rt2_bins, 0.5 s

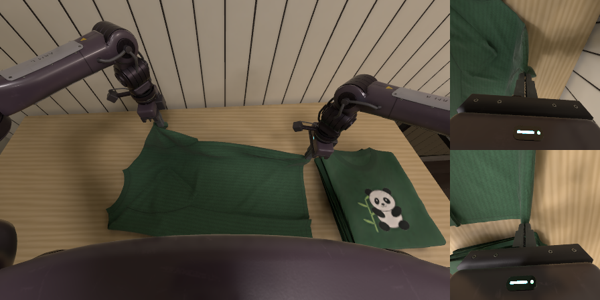R 468 -304 93, 0 1 -100, 99 -12 0, 2. L 559 226 170, 4 -5 -100, 99 10 4, 2. Base. Head 0 58. Camera 126 -1 684, 53 0 -85, 0 -100 0

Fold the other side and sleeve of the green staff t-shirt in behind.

0 109 130 134 128 128 128 252 92 131 142 136 134 81 247 128 128 128 128 128
